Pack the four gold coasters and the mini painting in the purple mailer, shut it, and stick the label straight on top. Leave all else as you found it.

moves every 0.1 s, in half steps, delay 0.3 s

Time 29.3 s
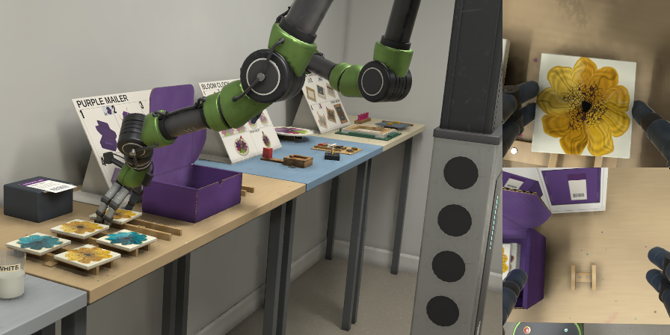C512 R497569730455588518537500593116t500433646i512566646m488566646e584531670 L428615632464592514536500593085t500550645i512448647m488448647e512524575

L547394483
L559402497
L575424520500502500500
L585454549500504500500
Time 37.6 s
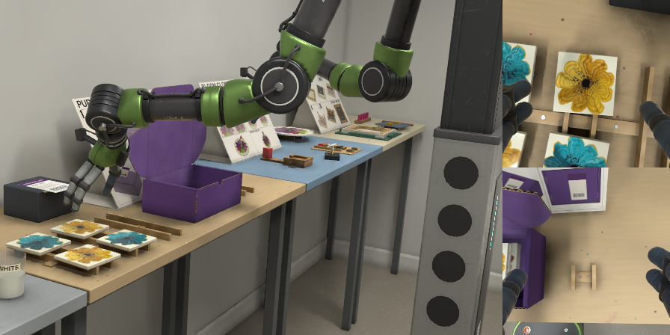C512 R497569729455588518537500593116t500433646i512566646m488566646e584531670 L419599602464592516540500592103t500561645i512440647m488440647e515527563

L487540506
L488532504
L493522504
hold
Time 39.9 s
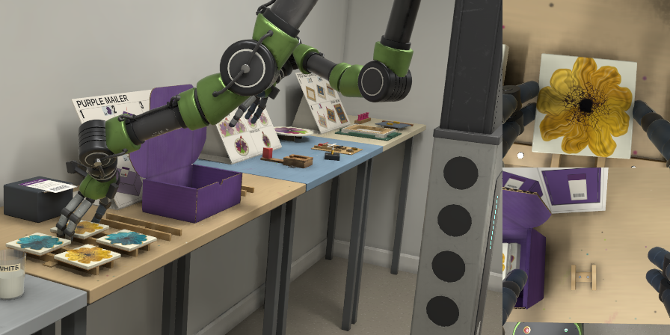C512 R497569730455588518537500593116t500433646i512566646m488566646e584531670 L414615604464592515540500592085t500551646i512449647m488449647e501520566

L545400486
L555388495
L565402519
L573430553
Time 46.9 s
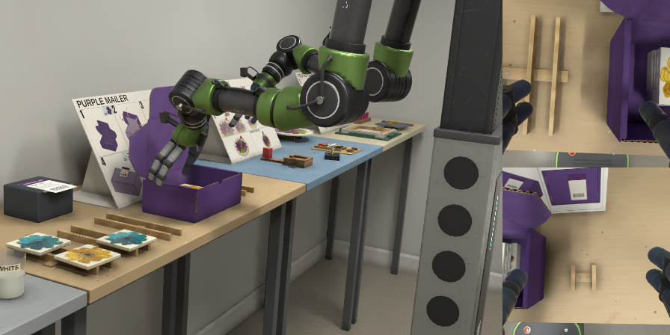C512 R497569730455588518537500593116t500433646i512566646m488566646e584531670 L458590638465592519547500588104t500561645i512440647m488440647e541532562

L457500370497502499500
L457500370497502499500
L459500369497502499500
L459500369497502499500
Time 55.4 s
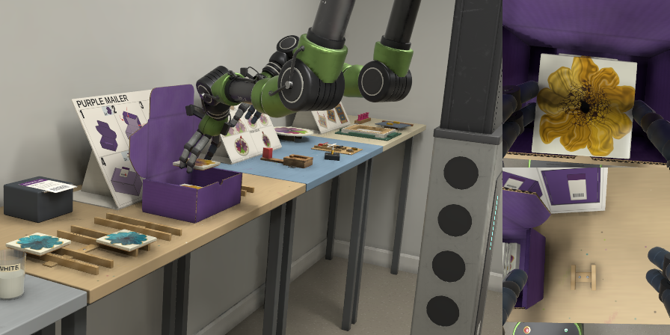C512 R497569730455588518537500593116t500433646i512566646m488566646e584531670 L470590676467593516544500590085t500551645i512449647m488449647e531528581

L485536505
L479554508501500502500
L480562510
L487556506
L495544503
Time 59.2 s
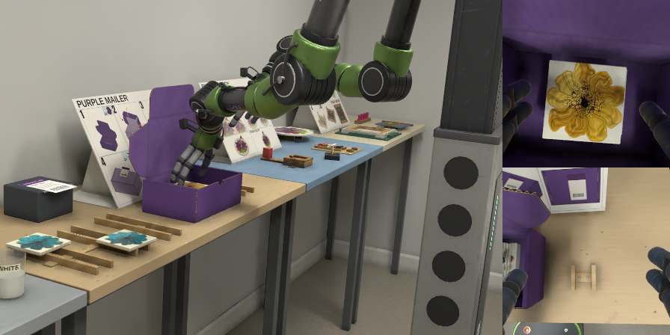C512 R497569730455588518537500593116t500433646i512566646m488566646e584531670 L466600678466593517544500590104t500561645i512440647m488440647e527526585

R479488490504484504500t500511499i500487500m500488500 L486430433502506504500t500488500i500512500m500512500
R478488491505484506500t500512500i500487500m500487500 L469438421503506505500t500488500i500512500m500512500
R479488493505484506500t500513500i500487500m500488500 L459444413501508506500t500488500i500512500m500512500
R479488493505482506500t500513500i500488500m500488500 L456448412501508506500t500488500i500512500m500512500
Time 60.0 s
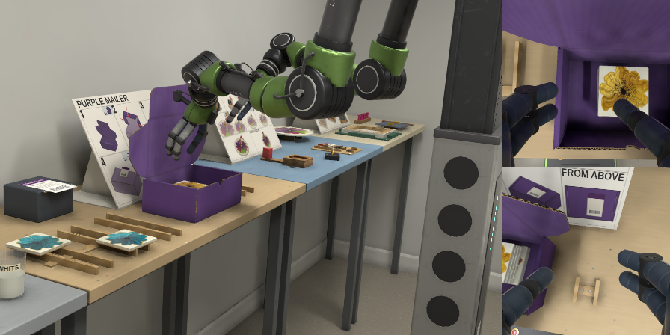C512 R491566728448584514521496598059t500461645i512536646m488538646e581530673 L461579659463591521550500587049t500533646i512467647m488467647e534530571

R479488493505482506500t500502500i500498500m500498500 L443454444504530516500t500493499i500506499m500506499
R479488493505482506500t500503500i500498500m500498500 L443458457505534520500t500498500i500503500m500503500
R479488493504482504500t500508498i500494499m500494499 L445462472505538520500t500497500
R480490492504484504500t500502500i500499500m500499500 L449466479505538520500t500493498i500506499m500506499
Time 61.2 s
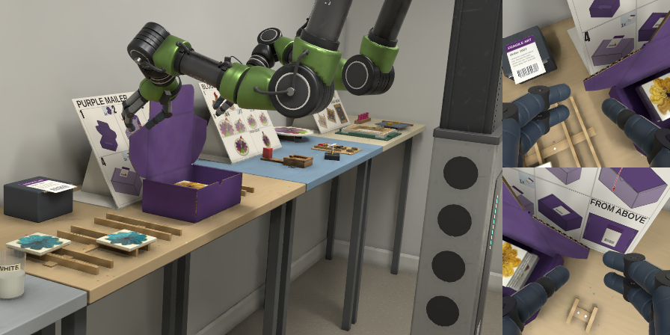C512 R481562725439579507497489599032t500475645i512524647m488524647e575528678 L439562640458579544581510558030t500524645i512477646m488477646e526529568

hold
R493500499505492502500 L496502506500508504500
R486504498509484504500 L493504513500518509500
R474508497513472507500 L488508521500528513500
R467510497516466510500 L484510526500534518500
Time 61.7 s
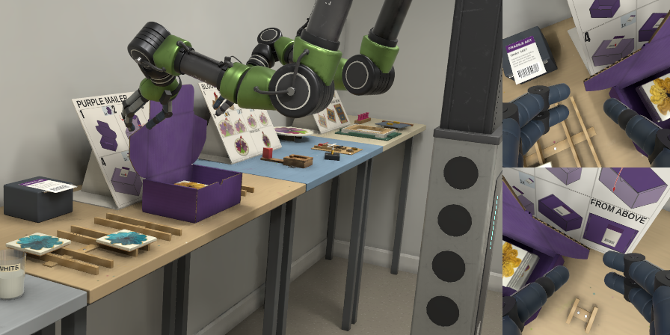C512 R481562725439579507497489599033t500475645i512524647m488525647e575528678 L439562640458579544581511558032t500525645i512476647m488476647e526529568

R462510497517462512500 L482512531499538521500
R462512495517462512500 L481514534499540521500
R464520487516464510500 L487522536498536519500
R468530480515470508500 L496530536499530516500
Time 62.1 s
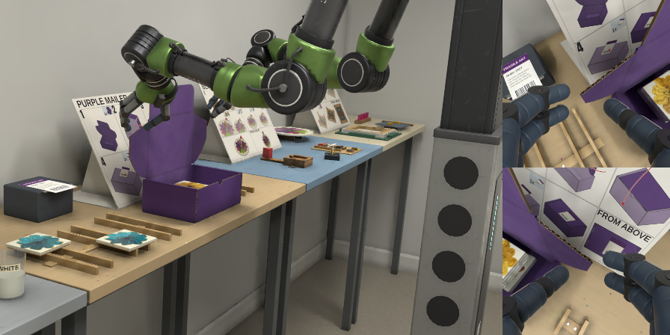C512 R476563725435576503482481597033t500475645i512524647m488525647e572527680 L436563644459576551588518544032t500525645i512476647m488476647e522528570

R474538475509482504500 L504536534
R480536474500496500500 L511536530500504500500
R489524479486510494500 L510524520502488486500
R495508487477522489500 L507510510505478475500
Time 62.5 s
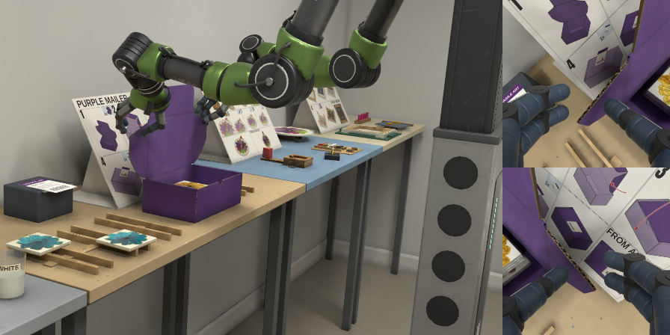C512 R470566723431572496466472590033t500475645i512524647m488525647e567525683 L434567650462572558592527527032t500525645i512476647m488476647e516526574

R501498493472528489500 L505500502507470470500
R504496496472532489500 L505496497510468470500
R508496494473534491500 L509496496511464472500
R510498493474538493500 L510496493510462475500
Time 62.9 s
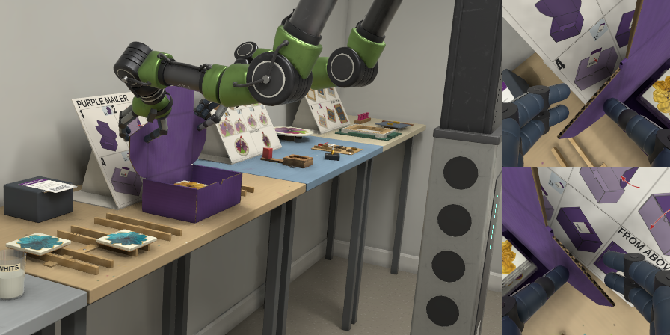C512 R467571720433574494469480593033t500475645i512524647m488525647e566524683 L435571654464574557593520532032t500525645i512476647m488476647e515525575

R512498492476538496500 L512498492511460477500
R514498493477540498500 L514498493512460479500
R513500491477538498500 L517500494512460480500
R513498491477540498500 L515500495511460481500
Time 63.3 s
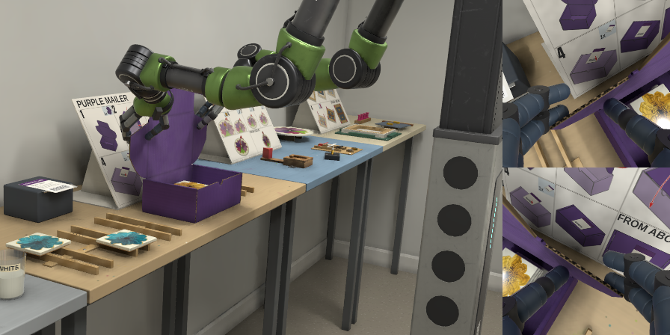C512 R468571719436577496489496599033t500475645i512524647m488525647e567525682 L436571654465577554585503552032t500525645i512476647m488476647e517526574

R512500489477540498500 L515500495511460481500
R512500487479540497500m500499500 L516500496512460480500
R512500487479540499500 L517500498512460480500m500501499
R511500486478540500500m500498500 L517500498513460482500
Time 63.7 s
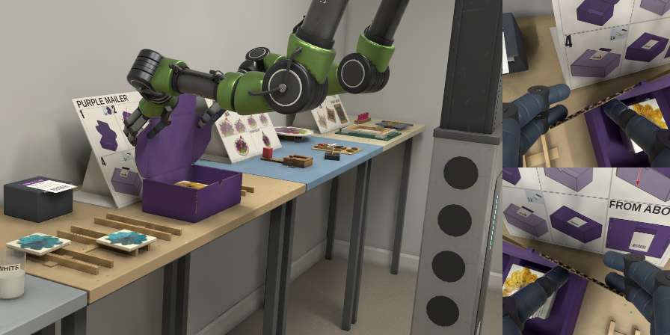C512 R470571718437577500512510599033t500474645i512524647m488525647e572527678 L438571653462578550570489570033t500526645i512476647m488475647e523528571

R511500486478540500500 L518500500513458482500
R510500484479540502500m500497499 L518498500516458483500
R510500484479540504500 L519498502516458483500m500503500
R509500482480538505500m500496499 L521498501516462487500
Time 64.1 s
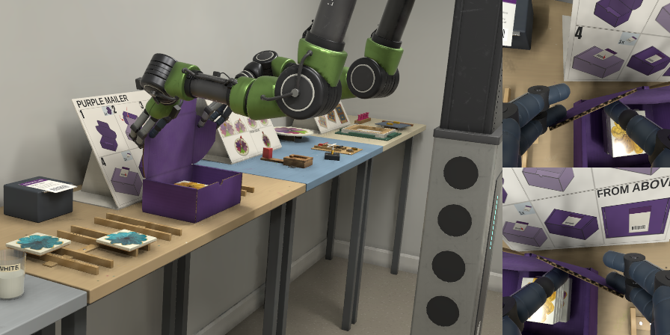C512 R472571716439579505535522591034t500474645i512524647m488526647e577529673 L441572653460579546550477584034t500526645i512476647m488474647e529530569

R510500475487528506500 L527502504512474501500
R511502468498516505500 L535504507506490513500m500504499
R510504466509502504500m500496499 L536506509502502521500m500505499
R509504469515492504500m500495499 L530504507498510523500m500506499
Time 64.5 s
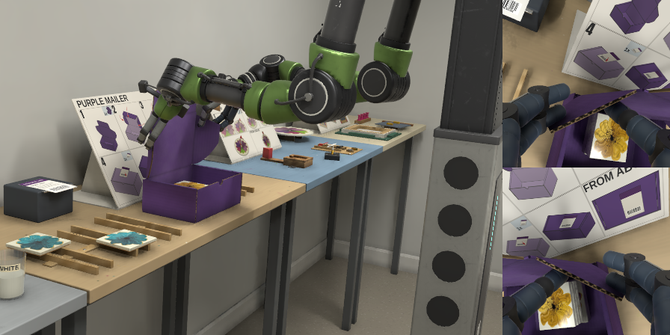C512 R474572714439579509554533577034t500474646i512524647m488526647e583531667 L444571653456579543526466590034t500526645i512476647m488473647e535531566

R507504479512490501500 L519502506497510517500
R504502489507494501500 L510502502m500506499
hold
Rm500496499
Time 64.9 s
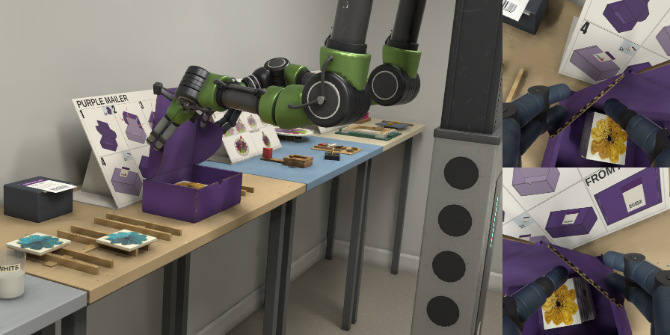C512 R475572709438577513556532577034t500474645i512524647m488526647e588532663 L448572654448574543529468590034t500526645i512476647m488474647e541532562

Lm500505499
L502498499
R502498495503498501500t500505500i500495500m500499500 L504498500502500504500t500495500i500505500m500501500
R503500492505496502500m500501500 L507498501500504509500
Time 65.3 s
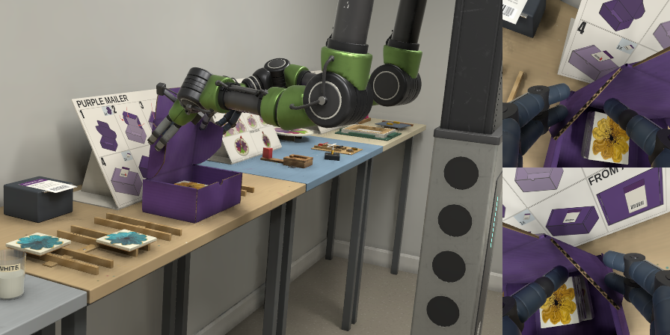C512 R475573708437577514554529579033t500474645i512524647m488524646e589532662 L449573655447572544533470589033t500526645i512476647m488475647e542532562

R503500487508492503500t500505500i500494500 L513500503502506517500t500495500i500506500m500499500
R504502485508490503500t500505500i500494500 L518502504502508521500t500495500i500506500m500501500
R504502482511490504500t500505500i500494500m500500501 L521504505504508525500t500495500i500506500m500501500
R504502482511490504500t500505500i500494500m500499500 L521504505502508526500t500495500i500506500m500501500
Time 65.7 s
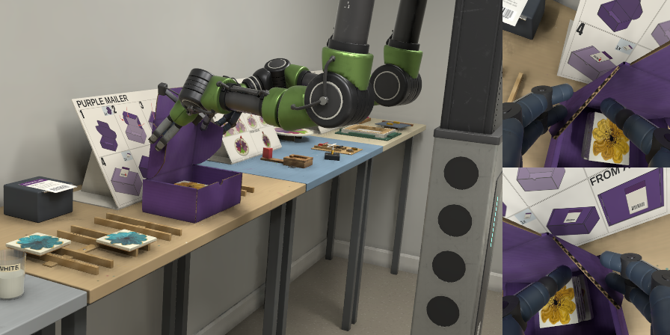C512 R475572708437576514553528580029t500477645i512522647m488525646e589532662 L450572655446571544534470589028t500522645i512479647m488475647e542532561

R504502480512492505500t500505500i500494500m500499500 L519504506502508526500t500495500i500506500
R502504481511492504500t500505500i500499499 L519504506504508525500t500495500i500501499
R503504483511492504500t500505500 L519504506503508523500t500495500
R501504484508492503500t500505500i500498499 L516504505502506521500t500495500
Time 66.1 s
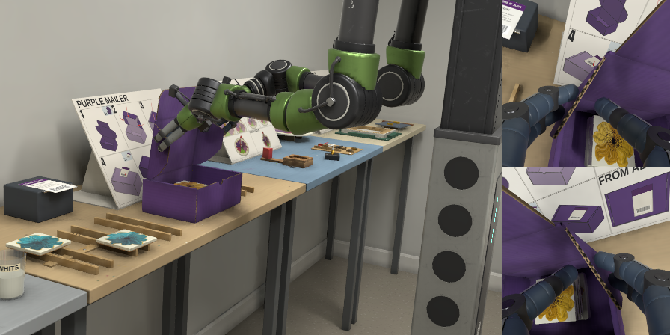C512 R476573705434574515547524585021t500484645i512516647m488528647e590532661 L452573656438562548543476587021t500516645i512484648m488472647e545532559

R501502484508492503500t500505500i500498499 L514504506501506520500t500495500
R500500487506494504500t500505500i500498499 L513504504502504517500t500495500i500504499
R501500488504494504500t500501500i500497499m500499500 L512502505504504516500t500499500m500502500
R499500489504494503500t500503498i500493498m500496499 L511500504505504513500t500497498i500508497m500505498
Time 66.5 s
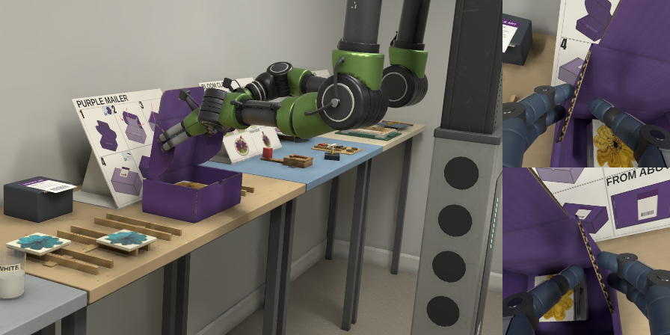C512 R476574703432571517542519588016t500489646i512519647m488527647e592532659 L455573657432552551549481585017t500510645i512480648m488473647e548532557

R499500489504494503500t500507496i500488497m500492498 L509500504504504512500t500493496i500512496m500509498
R500500491t500512493i500484495m500488497 L509500504502504508500t500488493i500516494m500511497
R501500493504496503500 L506500504499504507500m500509497
R501498493t500507496i500486495m500493498 L505498502t500493496i500515495m500507498
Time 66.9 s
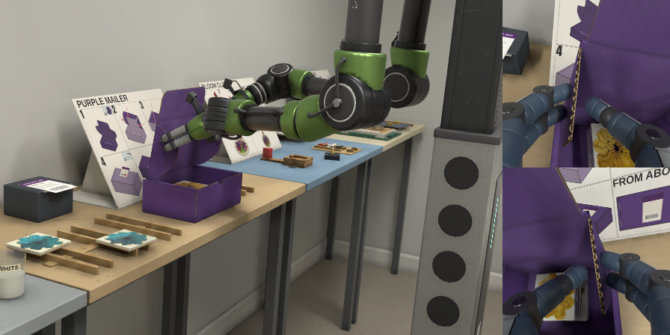C512 R476574701430570517539518590014t500493645i512520647m488526647e593532659 L456574658429546553552484584013t500507645i512479648m488475647e549532556

Rt500506498i500485495 L505498502
L506496504501502502500m500504499
R502498495500498500500 Lt500494497
Rt500506497i500484494
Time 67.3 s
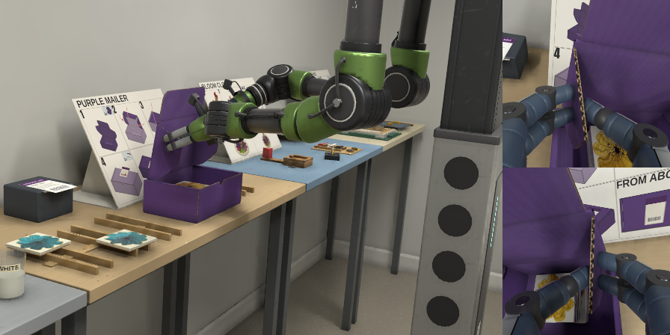C512 R476574700429569517537516591001t500499641i512517647m488517644e593532658 L457574658428542554554486583001t500501641i512482647m488483644e549532556

R504502494502498504500 L507500501502502504500i500516494
R508504494504498509500 L511504499504502509500
R517510489508498516500 L518510495508502516500
R523518484512498523500 L525518492512502523500
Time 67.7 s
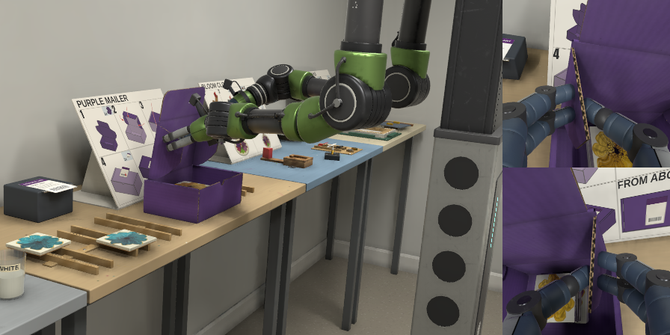C512 R476574700429568517537516592000t500500642i512518647m488517644e594532658 L457574659427542555555487583001t500501642i512482647m488483644e549532556

R527524482514500529500 L530524489514502529500
R530528480516500532500 L531530487516502532500
R529532483517500534500i500483494 L531534487517502534500
R529534486518498536500 L529536486518502536500
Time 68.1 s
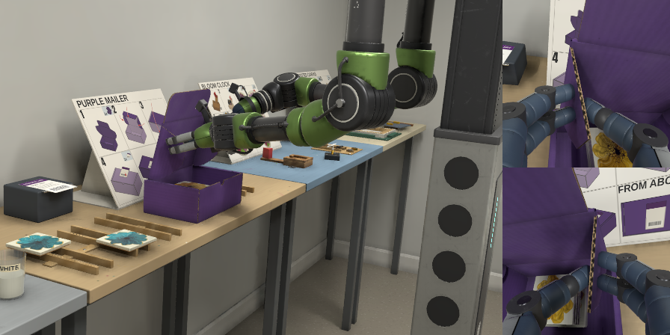C512 R478575699424562519535515592000t500500642i512518647m488517644e597532656 L459576658425534556556488582001t500501642i512482647m488483644e550532555

R528534488518498536500 L524536486518500536500
R526534494516498532500m500498500 L519536484516500532500
R523530497513500527500 L513532482513500527500
R520524504511500521500 L507526483511500521500
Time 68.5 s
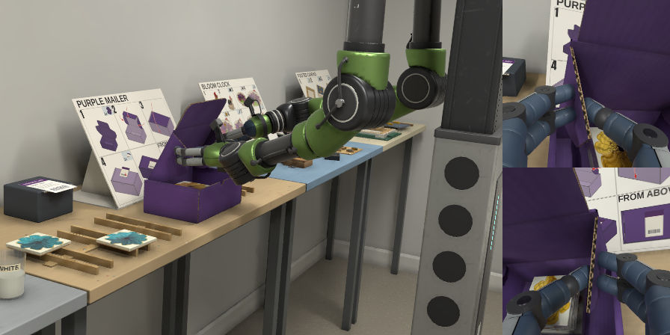C512 R483581696412541524532512594000t500500642i512518647m488516644e603531651 L464581655420510559559492580001t500501642i512482647m488483644e550532555

R515516504508500516500m500497499 L504518485508500516500i500515495
Rt500507496i500484494m500495498
hold
Rt500507497 Lm500504499
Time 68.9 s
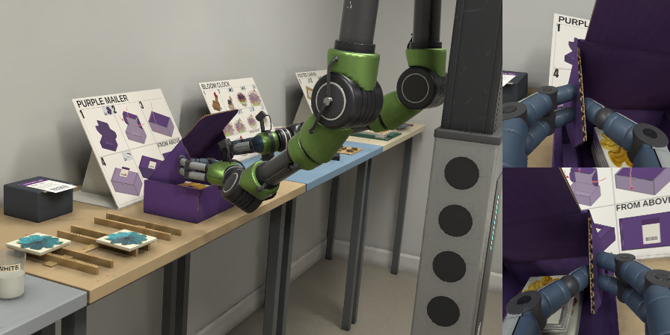C512 R487585696407525527530510595000t500500642i512516647m488517645e603531651 L467586652420493559560495580000t500501642i512484647m488483644e545532559

Rm500495499
hold
Rt500505497i500489496m500496499
Rt500502499i500496499m500499500
Rt500499500i500501500m500501500
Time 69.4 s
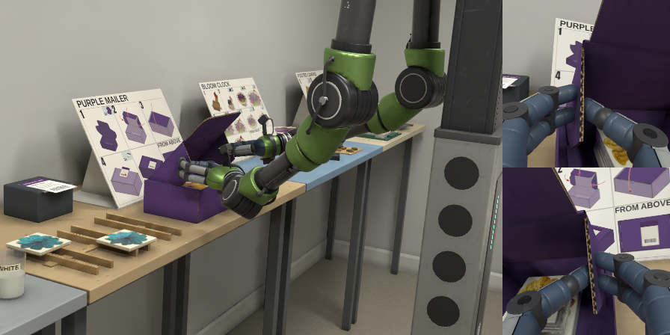C512 R487586696406522527530510595000t500499642i512516647m488517645e602532651 L467587651420490559559496580000t500501641i512485647m488483644e544532561

Rt500498500i500502500m500502500
Rt500496500i500503500m500503500
R501498502t500495500i500504500m500504500
Rt500481502i500510499m500513501
Rt500480503m500514501
Rt500483502i500504499m500509501
Rt500491501i500499500m500501501
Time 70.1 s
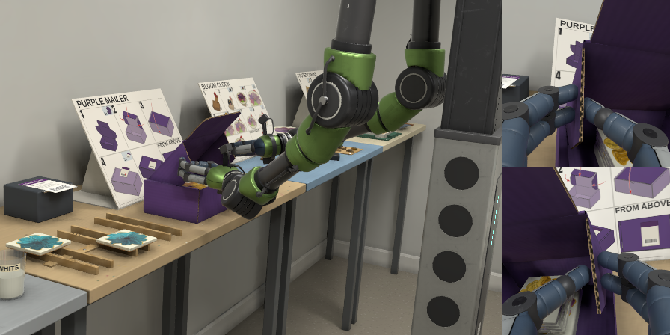C512 R487586697406522527530510595009t500495642i512520647m488521645e603532651 L466587651420490559559496580000t500501641i512485647m488483644e544532561

R504498500i500498500m500496500
R522492500m500494500
R543486501499500498500m500494500
R555470508498498487500
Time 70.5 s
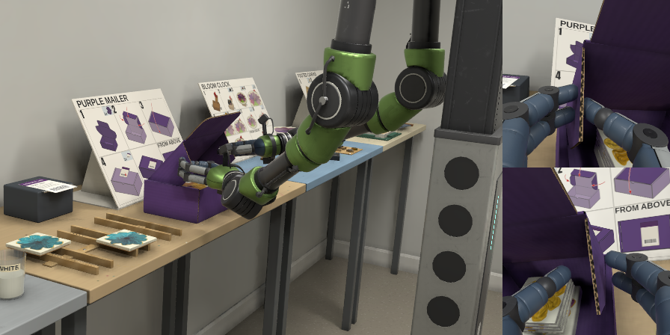C512 R487586697406522527530510595035t500476645i512526646m488532646e602532651 L466587651420490559559496580000t500501641i512485647m488483644e544532561

R555456515496496475500
R543450523494494465500
R527450527493492459500
R515450530492492457500
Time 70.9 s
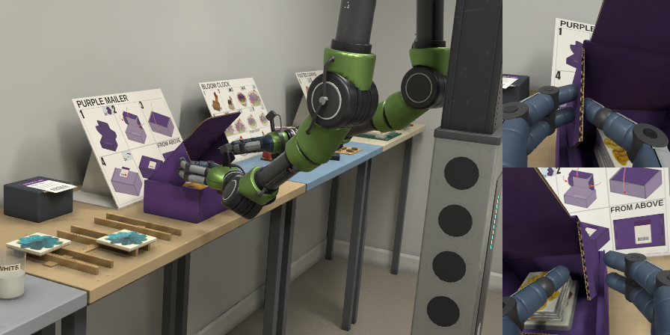C512 R494583698407526526529509595033t500475645i512525647m488525647e605531647 L466587651420490559559496580000t500501641i512485647m488483644e544532561

R508448529491492455500
R501442529493494454500
R494436528495494454500
R484428526497492454500
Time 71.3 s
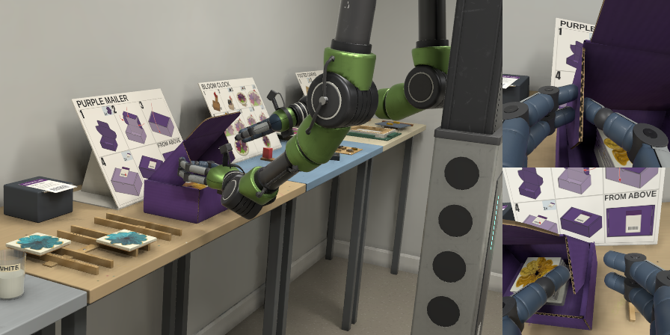C512 R499575702415548520526507596033t500475645i512525647m488525647e607530644 L466587651420490559559495580000t500501641i512485647m488483645e543532561

R473420522497492454500
R462414514500490455500
R454414498501490457500
R448432463503486462500
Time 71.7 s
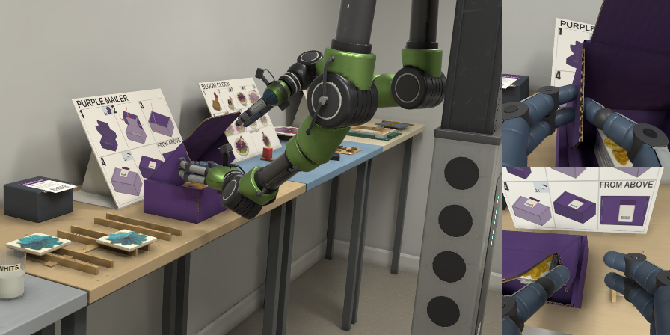C512 R498566706428568516524503597033t500475645i512525647m488525647e601532651 L466587651420490559559495580000t500501641i512485647m488483645e544532561

R444454425505484470500
R447478395507482479500
R451494379509482487500
R453502376508482489500
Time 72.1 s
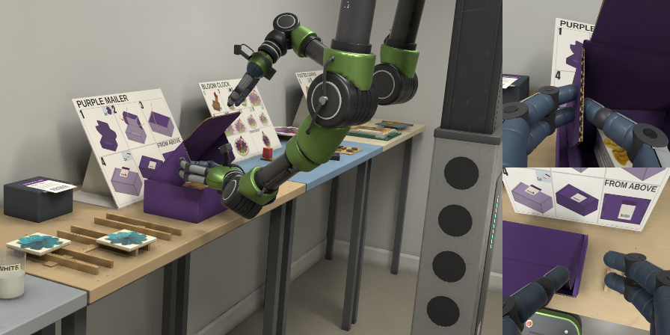C512 R489552704449585512516496599033t500475645i512525647m488525647e587532664 L466587652420490559559496580000t500501641i512485647m488483644e544532561

R455506375509482491500
R457508378507484492500
R460512386505486493500
R469518403502490495500
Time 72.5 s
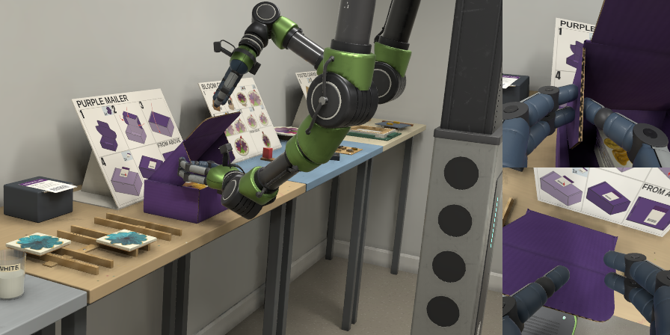C512 R481550684456589512505489599033t500475645i512525647m488525647e581531664 L466587651420490559559495580000t500501641i512485647m488483645e544532561

R482522424501494497500
R497524450
R511520472
R520518486
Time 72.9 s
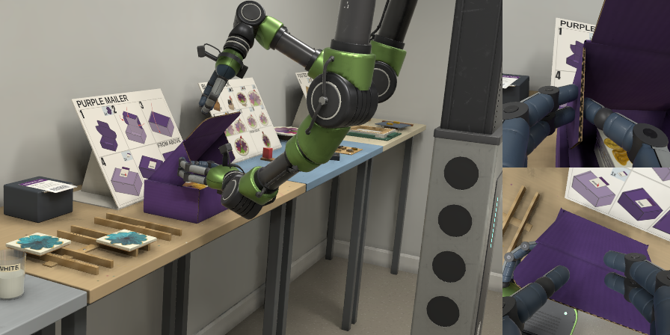C512 R475553667459590512498485599033t500475645i512525647m488525647e577530661 L466587651420490559559495580000t500501641i512485647m488483645e544532561

R524518490
R526524489499504503500t500499500
R528528488498508505500
R528532488496514509500t500498501
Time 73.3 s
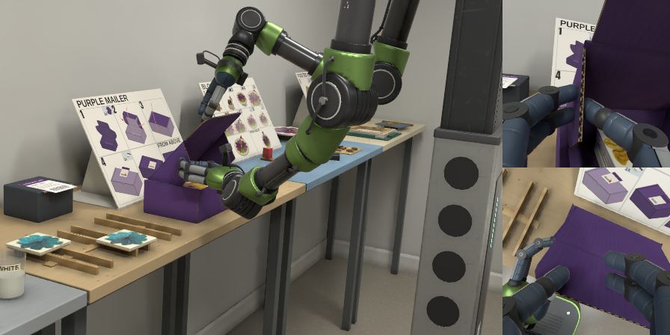C512 R476557660459590512497485599033t500475645i512525647m488525647e579531660 L466587651420490559560495580000t500501641i512485647m488483645e544532561

R526536489495518512500
R524540490492520515500
R521540492490520521500t500496501
R517540494488520524500t500495502
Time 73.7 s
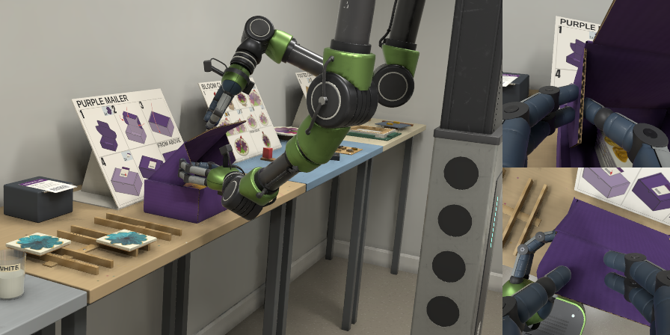C512 R479561659457589513501486599031t500477645i512525647m488525647e586532659 L467588651420491559560495580000t500501641i512485646m488483645e544532561

R513538495487518527500t500494502
R512538496485514532500t500499500
R508536498485512537500t500501499m500498500
R503536501487508540500t500502499
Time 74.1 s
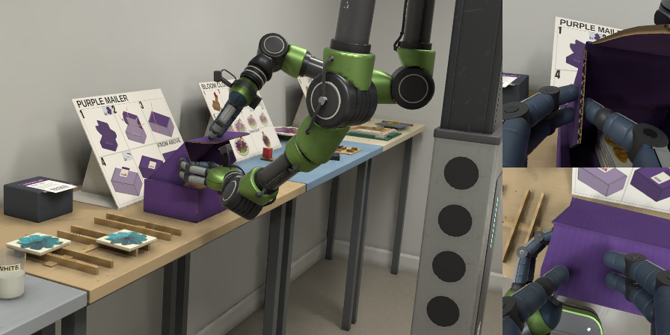C512 R482567657448584513516494599035t500474646i512525647m488526647e598532658 L467587652420490559560495580000t500501641i512486646m488483645e543532561

R498534505490504538500
R498526505494502528500
hold
Rm500500501 L502498499
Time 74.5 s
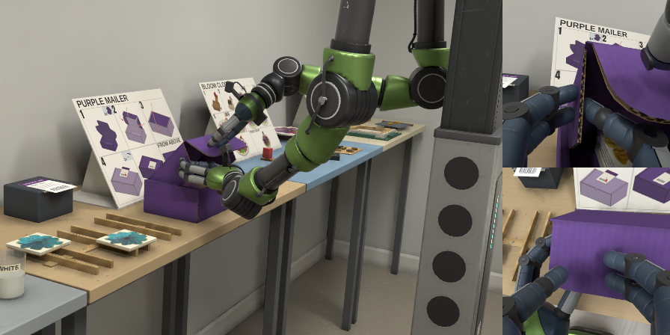C512 R482573657432572510522507597034t500474645i512525647m488525646e608531656 L466587652420490559560495580000t500501641i512486646m488483645e543532561

hold
Lt500494498m500505498
Rm500501501
R502500499m500502501 Lt500497499i500506498m500503499
